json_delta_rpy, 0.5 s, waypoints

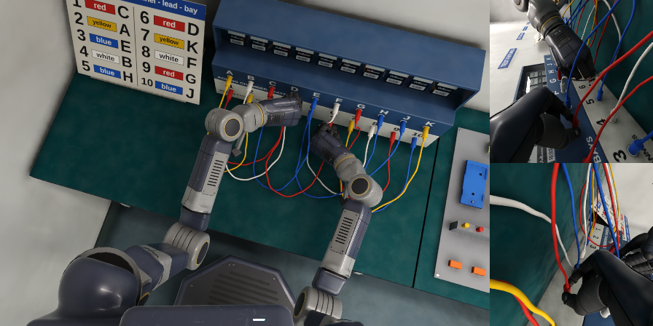R 613 -96 48, 89 -1 -46, -2 100 -5, 2, tips 14 34 124, 16 57 126, 7 45 64, -10 42 57, -22 41 52. L 627 21 130, 83 -6 -55, 5 100 -4, 0, tips 15 -37 125, 16 -58 127, 7 -45 63, -10 -43 56, -22 -42 51. Base. Camera 149 -10 1148, 27 9 -96, 29 -96 -1

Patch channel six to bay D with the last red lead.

{"right": {"position": {"x": 1.2, "y": -0.1, "z": -0.9}, "rotation": {"roll": 0.0, "pitch": 0.2, "yaw": 0.0}, "grip": 0.00, "thumb": {"thumb_x": 1.1, "thumb_y": 7.9, "thumb_z": -2.2}, "index": {"index_x": 1.0, "index_y": -9.1, "index_z": -3.0}, "middle": {"middle_x": -0.1, "middle_y": 0.0, "middle_z": -0.4}, "ring": {"ring_x": -0.1, "ring_y": 0.0, "ring_z": 0.1}, "little": {"little_x": 0.2, "little_y": 0.0, "little_z": 0.1}}, "left": {"position": {"x": 12.3, "y": 3.5, "z": 1.0}, "rotation": {"roll": -0.1, "pitch": -0.3, "yaw": 0.4}, "thumb": {"thumb_x": 2.9, "thumb_y": -34.4, "thumb_z": -17.0}, "index": {"index_x": 6.7, "index_y": 36.5, "index_z": -19.5}, "middle": {"middle_x": 0.0, "middle_y": 0.0, "middle_z": -0.1}, "ring": {"ring_x": -0.3, "ring_y": 0.4, "ring_z": 0.6}, "little": {"little_x": 0.3, "little_y": -0.1, "little_z": -0.1}}, "base": {"forward": 0.1, "left": 0.0, "turn_left": 0.0}}
